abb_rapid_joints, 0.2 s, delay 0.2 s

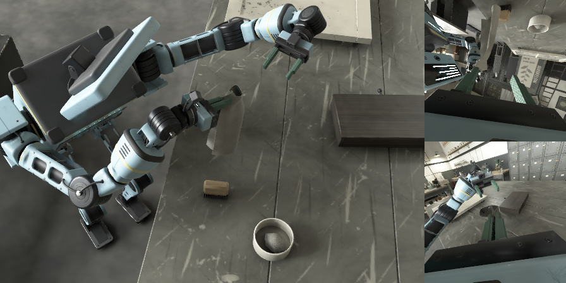R joints 121 -13 -46 76 77 -52 -6, 495 275 350, 9 98 -18, 100 -8 1, 3. L joints 143 73 -71 58 152 -103 120, 490 485 337, 23 -93 -30, 97 24 1, 70. Torso joints 261. Camera 1145 -325 1347, -45 38 -80, 63 77 1
T_ROB_R: MoveAbsJ [121.2,-13.0,-46.3,76.1,77.2,-52.3,-5.5], vmax, fine, tool0;
T_ROB_R: g_MoveTo 2.8;
T_ROB_L: MoveAbsJ [143.0,73.5,-71.2,58.0,151.9,-103.4,119.6], vmax, fine, tool0;
T_ROB_L: g_MoveTo 70.3;
Set_torso [260.9];

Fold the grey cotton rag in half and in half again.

T_ROB_R: g_MoveTo 1.1;
T_ROB_L: MoveAbsJ [150.1,67.6,-70.9,59.0,142.2,-109.3,125.5], vmax, fine, tool0;
T_ROB_L: g_MoveTo 80.3;
